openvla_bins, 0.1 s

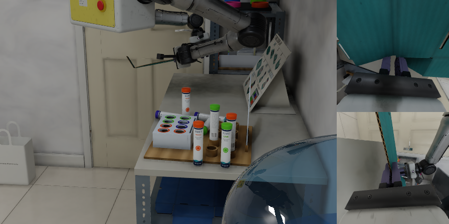R 44 -240 2105, -20 -1 98, -20 -98 -5, 3. L 178 -280 2304, 28 96 6, -94 26 21, 14. Base. Camera 1528, 0 -94 -34

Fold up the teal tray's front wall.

128 128 128 128 128 128 1 128 128 128 129 131 128 36 128 128 128
